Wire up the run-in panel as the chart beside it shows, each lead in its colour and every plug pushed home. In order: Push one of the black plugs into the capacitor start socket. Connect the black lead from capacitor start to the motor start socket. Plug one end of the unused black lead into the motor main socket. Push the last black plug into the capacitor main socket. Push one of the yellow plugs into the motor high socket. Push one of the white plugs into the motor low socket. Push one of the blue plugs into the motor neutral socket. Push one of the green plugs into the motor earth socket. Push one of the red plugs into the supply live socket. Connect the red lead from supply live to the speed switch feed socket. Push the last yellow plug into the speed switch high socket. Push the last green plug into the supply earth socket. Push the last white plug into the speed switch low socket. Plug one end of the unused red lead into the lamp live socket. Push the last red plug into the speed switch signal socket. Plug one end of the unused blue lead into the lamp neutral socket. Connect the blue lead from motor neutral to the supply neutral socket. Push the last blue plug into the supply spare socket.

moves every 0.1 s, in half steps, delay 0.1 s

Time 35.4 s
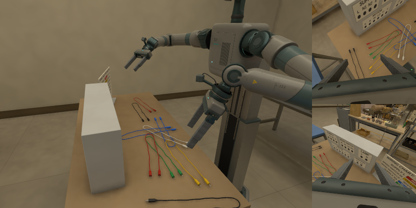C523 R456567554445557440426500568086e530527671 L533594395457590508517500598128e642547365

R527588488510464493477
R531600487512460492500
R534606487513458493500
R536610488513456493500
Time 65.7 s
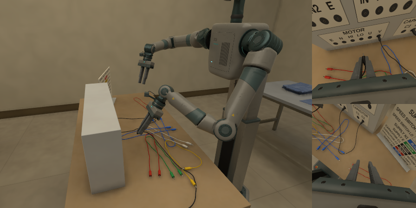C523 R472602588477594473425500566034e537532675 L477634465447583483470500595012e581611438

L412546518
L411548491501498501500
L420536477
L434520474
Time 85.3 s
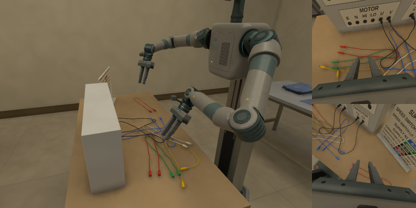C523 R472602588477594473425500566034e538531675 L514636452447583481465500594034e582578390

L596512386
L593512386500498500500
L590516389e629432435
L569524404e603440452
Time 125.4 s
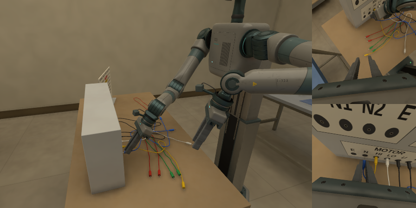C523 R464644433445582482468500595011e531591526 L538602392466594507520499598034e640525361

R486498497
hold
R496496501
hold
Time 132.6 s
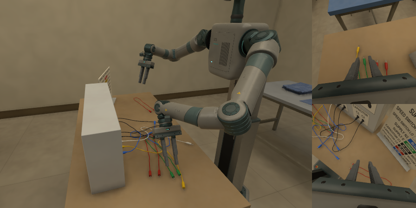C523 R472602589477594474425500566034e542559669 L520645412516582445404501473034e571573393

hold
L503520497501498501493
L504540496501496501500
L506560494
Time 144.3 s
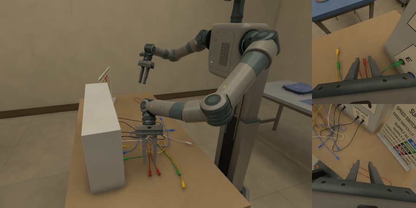C523 R472602589477594474425500566034e542559669 L494645414503581442400500494034e557569402

L504540496501498499500e497512514
L504558493501496499500e498522521
L506566494e499528525
L504560496e499526523
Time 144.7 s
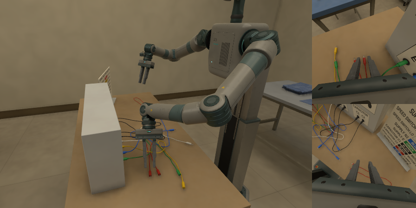C523 R472602589477594474425500566034e542559669 L494651413505582442400501492028e557571404

L503546497
L501526499
hold
L503504500
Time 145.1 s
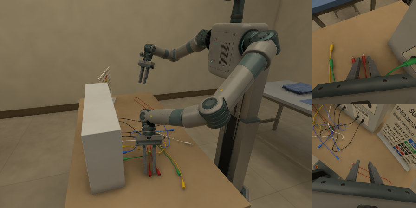C523 R472602589477594474425500566034e542559669 L495659413505582443400501492028e557574407

L504500499499500501472
hold
L504500499
hold
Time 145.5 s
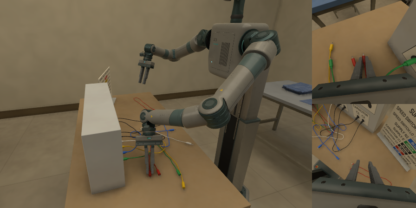C523 R472602589477594474425500566034e542559669 L495659413505581442400500492011e558575407

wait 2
L503474500
L501444499
L501404499503504500500e498458466
L501382499501510499500e498442458
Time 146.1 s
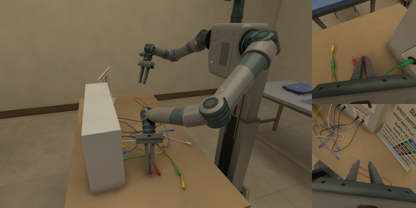C523 R472602588477594474425500566034e542559669 L495652413504582442400500493011e558572404

L501386499500522500500e504440452
L503408500500534500500
L503432500499544499500
L501446501499550499500
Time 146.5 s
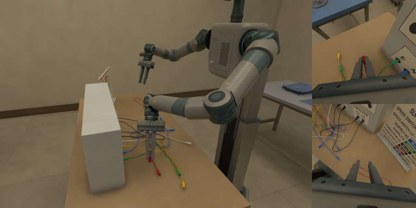C523 R472602589477594474425500566034e542559669 L495637413496582442400500506011e559565398

L501454501500550500500
L501456504500550500500
L501456504500550500500e531458454
L503456506500552500500e531454454
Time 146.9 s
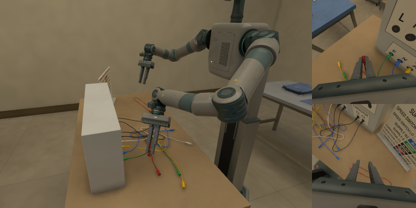C523 R472602588477594474425500566034e542559669 L494630414480582445406500534011e563559390

L503456506500552500500
L503456506501552499500
L503456506501550499500
L504456507500550500500
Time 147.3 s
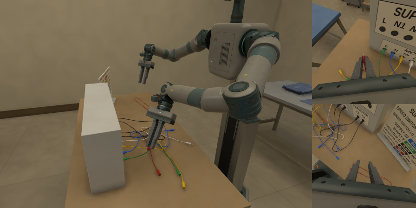C523 R472602589477594474425500566034e542559669 L494622415464582455422500562011e571550381

L505458509500552500500
L505458509500552500500
L503456509500552500500e549454462
L497458506501550501500e549454464
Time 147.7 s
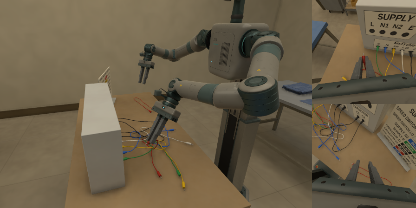C523 R472602588477594474425500566034e542559669 L494616416454582465440501580011e577545376

L477462499501548501500e537456473
L454472492500544500500e523464481
L424486478500532500500e493476498
L407500472e467486512
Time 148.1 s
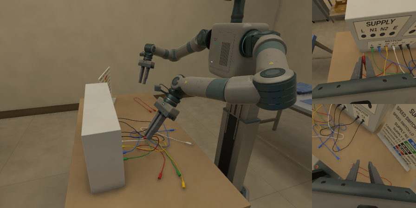C523 R473602588477594474425500566034e542559669 L490610416447582478463501593011e583538371

L409504471
L426504474
L454500483
hold
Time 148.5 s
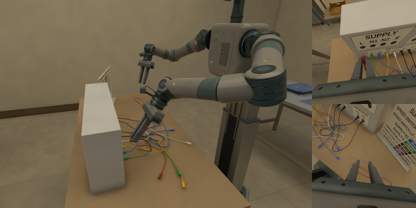C523 R472602588477594474425500566034e542559669 L475611411446582481468500595011e578537373

L494496497
hold
hold
hold
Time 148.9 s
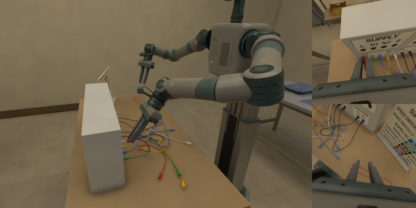C523 R473602588477594474425500566034e542559669 L474611411445582481468500595011e577537374

hold
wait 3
L499498499
L493498498
L487498495
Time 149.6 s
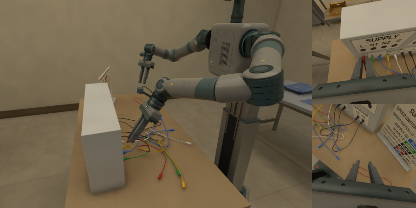C523 R473602588477594474425500566034e542559669 L474611411445582481468500595011e577537374

L486498494
L486498494
L489498494
L493496496
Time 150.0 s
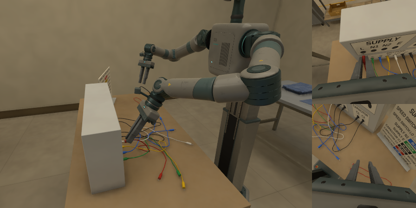C523 R472602588477594474425500566034e542559669 L471611410446582481468500595011e575537375

hold
hold
hold
L493498496
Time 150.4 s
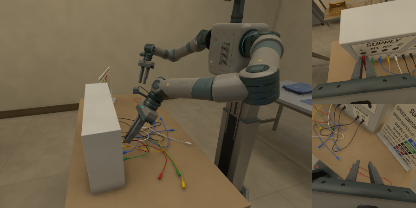C523 R473602588477594474425500566034e542559669 L470611410446582482468500595011e575537375

L485498493
L479498492
L478498491
L482498492
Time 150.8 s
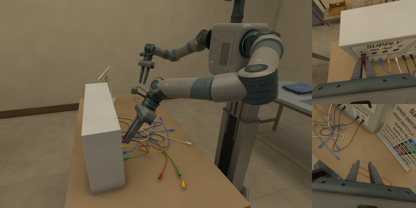C523 R473602589477594474425500566034e542559669 L468611409446582482468500595011e574537375

hold
L496498496
L504498499
hold
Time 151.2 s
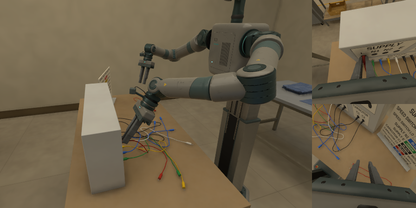C523 R473602589477594474425500566034e542559669 L467611409446582481468500595011e573537376

L506498500
hold
hold
hold
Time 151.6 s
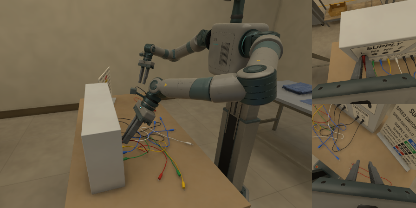C523 R472602588477594474425500566034e542559669 L467611409445582481468500595011e573537376

hold
L503498500500500500515
hold
hold
L503498500
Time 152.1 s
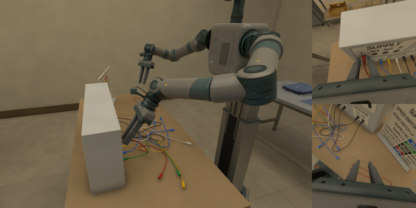C523 R473602588477594474425500566034e542559669 L468611409446582481468500595026e573537376

L506496500
L525482506
L549466514501500501500e523478484
L583456526
L612458534501498501500
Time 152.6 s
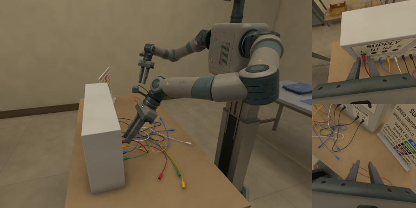C523 R472602588477594474425500566034e542559669 L472608410445581481468500595026e577535373

L629474537501490499500
L627492531501478499508
L603516518501466499500e511524500
L572534503500456500500e487532512
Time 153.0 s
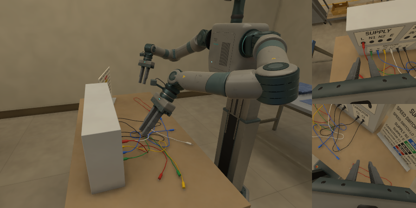C523 R473602588477594474425500566034e542559669 L489604416446581479464499593035e584535370

L550546494499450499500
L540552490500448497500
L537552490501448499500
L537552490500448500500
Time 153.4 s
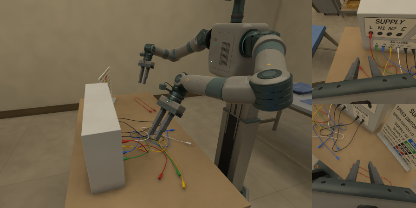C523 R472602588477594474425500566034e542559669 L499611416453582466441500581034e581540372

L537554490500448500500
L536556488500450500500e469548532
L533570485499452499500e474548530
L527586485499458499500
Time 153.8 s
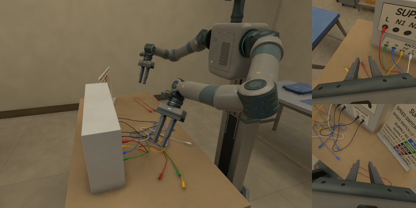C523 R473602588477594474425500566034e542559669 L504620414465582455420499560034e577549377

L517598483500470500500
L509602483
L503594483500492500500e504544518
L500578486e501534516
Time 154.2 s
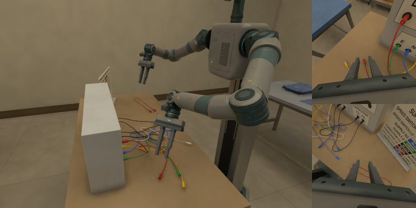C523 R472602589477594474425500566034e542559669 L507635411475582449410500544034e575558381

L500550492e498518510
hold
hold
hold
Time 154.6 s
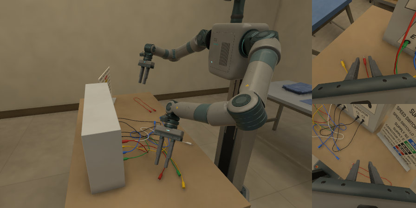C523 R472602588477594474425500566034e542559669 L507645410476582448409500542034e575562383

hold
L501520499500496500496
L502540496500494503500
L502560496500490503500
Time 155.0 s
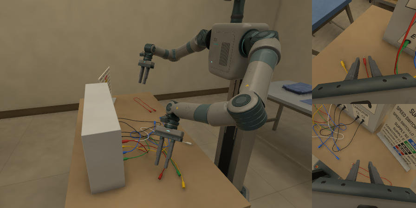C523 R473602589477594474425500566034e542559669 L507646410476582448409500542030e575562384

L500564494500490500500
L502558496500492500500
L503544497
L503528500
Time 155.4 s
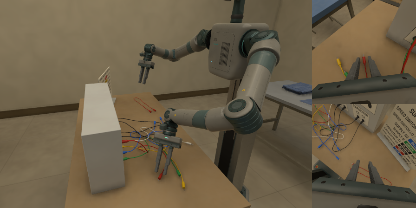C523 R472602589477594474425500566034e542559669 L507656409479582447407500537030e575568387

Le496502504
hold
L501502499500500500470
hold
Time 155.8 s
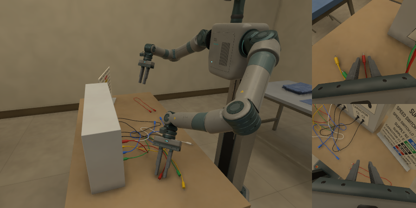C523 R473602589477594474425500566034e542559669 L507659409479582447407500537030e575570388

hold
hold
hold
hold
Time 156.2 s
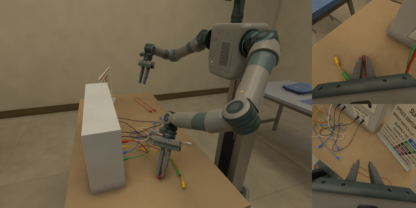C523 R473602589477594474425500566034e542559669 L507659409479582446407500536012e574569389

L503478497
L503452497
L503412497e501458475
L503384500e497444470
L501364501500502500500e492434469
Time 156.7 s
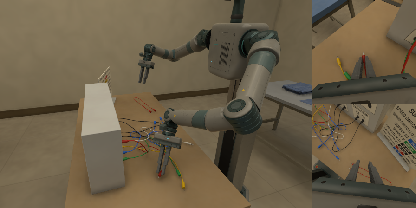C523 R472602588477594474425500566034e542559669 L507653409479582447407500537012e575567386

L500362508500504500500e489436474
L488376536500514500500e476446490
L476396567499526499500e462460506
L465422597499538499500e447472523
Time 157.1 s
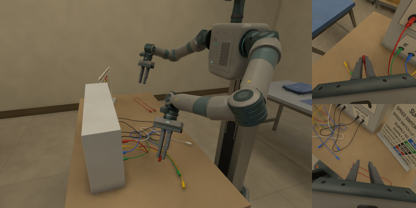C523 R473602588477594474425500566034e542559669 L506631411477582448408499539012e574556382

L458442612499546499500e440480532
L456456622500548500500e437484538
L456462625500550500500e438488542
L456462625501550501500e439484544
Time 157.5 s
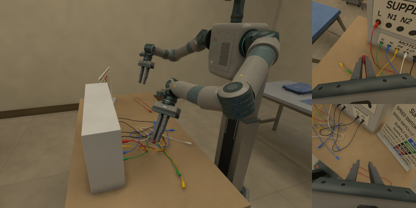C523 R472602589477594474425500566034e542559669 L499621428466582454420500560012e565553386

L457462626501550501500e439482547
L457462626501550501500e439480549
L454464626500552500500e441478548
L443466620500550500500e442474549
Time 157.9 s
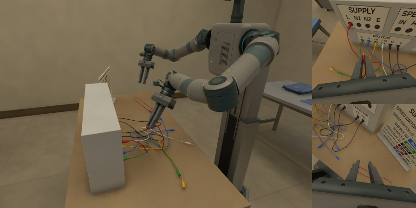C523 R472602589477594474425500566034e542559669 L492615448454582465439500579012e555550394

L429470609500548500500e446472548
L410480574501538501500e458474540
L394490537501526501500e468478530
L387500500501516501500e480486519
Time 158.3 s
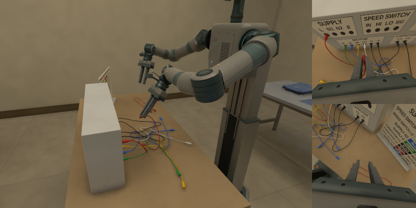C523 R472602589477594474425500566034e542559669 L480610466447582478462501593012e545546402

L389506479e484488515
L405506469
L426502471501500501500
L454500480
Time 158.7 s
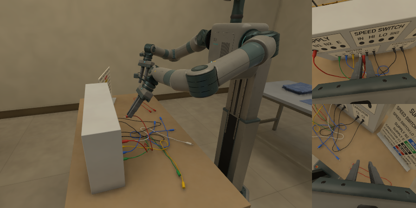C523 R472602588477594474425500566034e542559669 L462611465446582482469500595012e542543405

hold
hold
hold
hold
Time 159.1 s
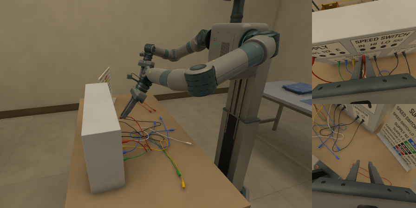C523 R473602589477594474425500566034e542559669 L456611463446582482469500595012e541543406

L496498493
L489498491
L486496491
L485496493
